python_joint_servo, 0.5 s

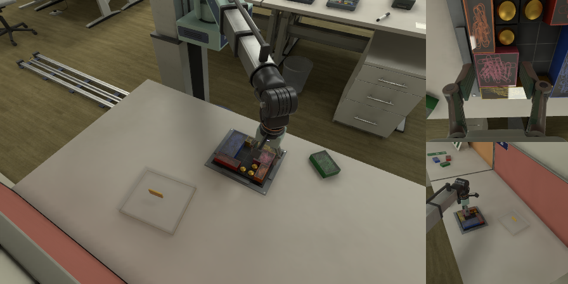R joints 47 87 136 136 0 -87 43, 552 -530 38, 0 0 -100, -100 0 0, 63. Torso joints 650. Camera 642 -978 648, -34 53 -78, 86 52 -2
arm.servo_j([0.813, 1.515, 0.136, 0.136, 0.000, -1.517, 0.757])
arm.gripper.move(0.063)
torso.move(0.650)

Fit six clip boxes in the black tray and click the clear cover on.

arm.servo_j([0.726, 1.561, 0.147, 0.147, 0.000, -1.562, 0.500])
arm.gripper.move(0.071)
